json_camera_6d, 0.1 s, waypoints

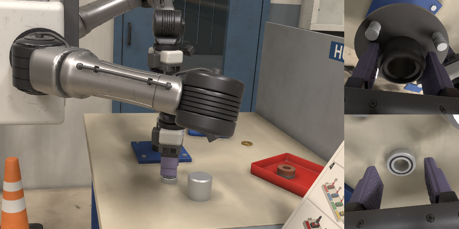R -5 127 1108, -6 96 28, -9 27 -96, 58. L -23 -79 1246, -5 96 27, 60 25 -76, 58. Base. Camera 471, 6 -96 -28
{"right": {"position": [-0.005, 0.127, 1.108], "rotation": [0.994, 0.083, -0.067, -0.087, 0.270, -0.959], "gripper": 0.058}, "left": {"position": [-0.023, -0.079, 1.246], "rotation": [0.798, -0.123, 0.590, 0.600, 0.251, -0.759], "gripper": 0.058}, "base": [0.000, 0.000, 0.000]}

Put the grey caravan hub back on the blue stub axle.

{"right": {"position": [-0.004, 0.126, 1.108], "rotation": [0.994, 0.082, -0.067, -0.087, 0.270, -0.959], "gripper": 0.058}, "left": {"position": [-0.023, -0.083, 1.245], "rotation": [0.798, -0.124, 0.590, 0.601, 0.250, -0.759], "gripper": 0.048}, "base": [-0.001, 0.000, 0.000]}
